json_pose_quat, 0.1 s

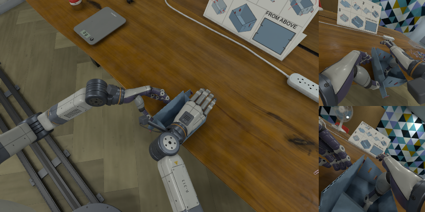R 689 0 39, 50 19 -84, 85 4 52, 96, tips 14 -36 106, 21 129 107, 4 130 108, -13 130 105, -31 125 83. L 604 78 60, 11 -81 -58, -99 -13 -1, 77, tips 15 -2 125, 21 -94 126, 4 -94 125, -12 -95 122, -28 -96 107. Camera 394 -230 758, 28 40 -87, 72 -69 -9
{"right": {"position": [0.689, 0.000, 0.039], "rotation": [0.127, 0.647, 0.709, 0.250], "gripper": 0.096, "thumb": [0.014, -0.036, 0.106], "index": [0.021, 0.129, 0.107], "middle": [0.004, 0.130, 0.108], "ring": [-0.013, 0.130, 0.105], "little": [-0.031, 0.125, 0.083]}, "left": {"position": [0.604, 0.078, 0.060], "rotation": [0.298, 0.666, -0.588, 0.349], "gripper": 0.077, "thumb": [0.015, -0.002, 0.125], "index": [0.021, -0.094, 0.126], "middle": [0.004, -0.094, 0.125], "ring": [-0.012, -0.095, 0.122], "little": [-0.028, -0.096, 0.107]}}

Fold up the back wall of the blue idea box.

{"right": {"position": [0.690, -0.001, 0.027], "rotation": [0.137, 0.644, 0.707, 0.257], "thumb": [0.013, -0.039, 0.103], "middle": [0.004, 0.131, 0.108], "ring": [-0.013, 0.131, 0.105], "little": [-0.030, 0.125, 0.084]}, "left": {"position": [0.596, 0.066, 0.057], "rotation": [0.326, 0.631, -0.624, 0.325], "gripper": 0.080, "thumb": [0.017, 0.000, 0.125], "little": [-0.028, -0.097, 0.107]}}
